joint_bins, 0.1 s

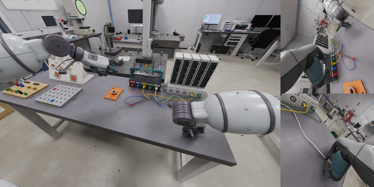R joints 122 39 -118 128 65 -106 148, 547 -197 0, -11 -11 -99, 49 -87 4, 9, tips 24 37 133, 26 80 135, 9 54 93. L joints 135 84 -101 120 108 -42 -53, 657 338 251, 52 -1 -86, -25 95 -17, 9, tips 24 -37 133, 26 -79 135, 9 -54 92. Torso joints 441. Base. Camera 215 23 535, 73 20 -65, 26 -96 0

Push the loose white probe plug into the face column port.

128 128 128 128 128 128 128 12 128 130 127 128 126 127 128 128 125 128 128 128 128 128 128 128 20 128 128 128 128 128 128 128 128 128 128 128 128 128
